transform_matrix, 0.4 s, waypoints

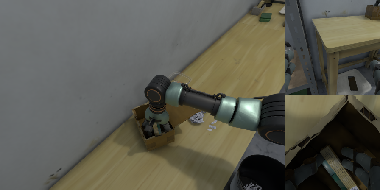R 602 -310 26, 5 13 -99, 100 -5 5, 30, tips 0 -24 145, 12 23 146, -12 24 146. L 456 322 35, 70 -66 -29, -70 -72 -5, 126, tips 0 75 145, 12 -74 147, -12 -74 147. Camera 471 -13 613, 33 -60 -73, -93 -35 -13
right matrix: 0.045 0.998 0.052 0.602 0.990 -0.051 0.132 -0.310 0.134 0.046 -0.990 0.026; gripper: 0.030; thumb: 0.000 -0.024 0.145; index: 0.012 0.023 0.146; middle: -0.012 0.024 0.146
left matrix: 0.177 -0.697 0.695 0.456 -0.237 -0.716 -0.657 0.322 0.955 -0.048 -0.292 0.035; gripper: 0.126; thumb: 0.000 0.075 0.145; index: 0.012 -0.074 0.147; middle: -0.012 -0.074 0.147

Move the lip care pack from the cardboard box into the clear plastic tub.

right matrix: -0.070 0.997 0.037 0.599 0.988 0.064 0.144 -0.306 0.141 0.046 -0.989 0.026; gripper: 0.017; thumb: 0.000 -0.016 0.145; index: 0.012 0.017 0.146; middle: -0.012 0.016 0.146
left matrix: 0.176 -0.697 0.695 0.456 -0.237 -0.716 -0.657 0.322 0.955 -0.049 -0.292 0.035
